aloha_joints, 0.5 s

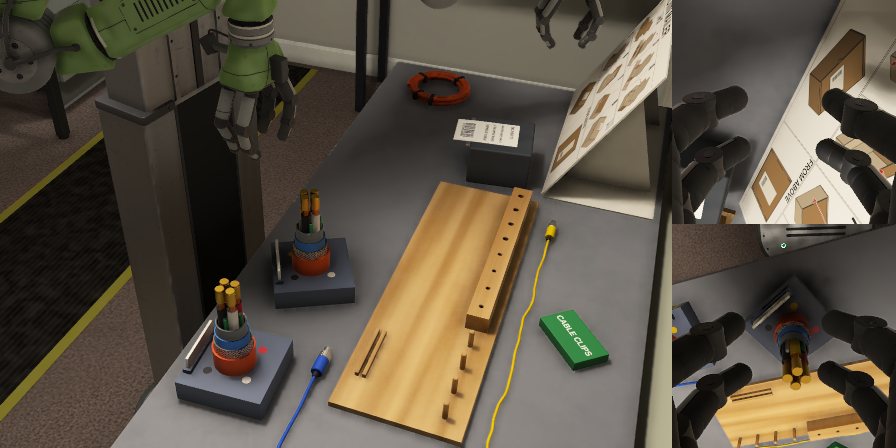R joints -41 -68 45 137 64 -152 15, 161 -126 1041, 0 0 -100, 0 100 0, 45, tips 19 -31 147, 18 31 147, -18 30 147, -18 -30 146. L joints 54 39 -28 103 117 151 -82, 354 575 980, 0 0 -100, 82 58 0, 44, tips 18 30 147, 18 -30 147, -18 -30 147, -18 30 147. Torso joints 845. Base. Camera 794 -866 1626, -45 66 -61, 83 56 0
[0.941, 0.674, -0.480, 1.795, 2.039, 2.644, -1.429, 0.35, 0.018, 0.030, 0.147, 0.018, -0.030, 0.147, -0.018, -0.030, 0.147, -0.018, 0.030, 0.147, -0.715, -1.180, 0.788, 2.393, 1.115, -2.660, 0.262, 0.36, 0.019, -0.031, 0.147, 0.018, 0.031, 0.147, -0.018, 0.030, 0.147, -0.018, -0.030, 0.146, 0.845, 0.000, 0.000, 0.000]

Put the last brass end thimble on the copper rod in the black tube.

done
